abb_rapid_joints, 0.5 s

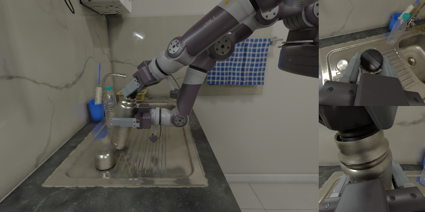R joints -6 91 24 45 5 -73 -11, 698 -145 140, 100 2 4, 1 -99 16, 70. L joints -29 42 77 6 -26 -1 26, 638 -129 237, 73 -40 -56, -49 -87 -1, 48. Torso joints 906. Camera 521 457 364, 4 -95 -30, -100 -3 -3
T_ROB_R: MoveAbsJ [-5.6,90.8,24.1,44.9,4.6,-72.5,-11.0], vmax, fine, tool0;
T_ROB_R: g_MoveTo 70.0;
T_ROB_L: MoveAbsJ [-28.8,41.5,76.9,5.8,-26.3,-0.6,25.6], vmax, fine, tool0;
T_ROB_L: g_MoveTo 48.0;
Set_torso [906.3];

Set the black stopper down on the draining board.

T_ROB_R: MoveAbsJ [-5.5,90.6,24.0,45.0,4.5,-71.8,-10.9], vmax, fine, tool0;
T_ROB_R: g_MoveTo 59.9;
T_ROB_L: MoveAbsJ [-28.3,31.5,76.8,18.0,-26.5,-0.9,26.1], vmax, fine, tool0;
T_ROB_L: g_MoveTo 38.3;
